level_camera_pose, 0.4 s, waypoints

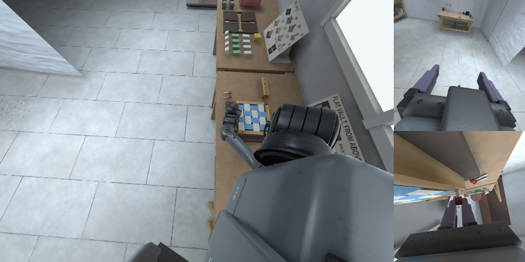R 268 785 497, 36 44 82, -91 -2 41, 16. L -558 297 -241, -93 35 14, 16 2 99, 94. Base. Head -62 69. Camera 875, 0 93 36, 100 0 0
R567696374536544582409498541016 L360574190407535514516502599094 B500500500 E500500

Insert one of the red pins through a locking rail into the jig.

R567699374536544582409498541000
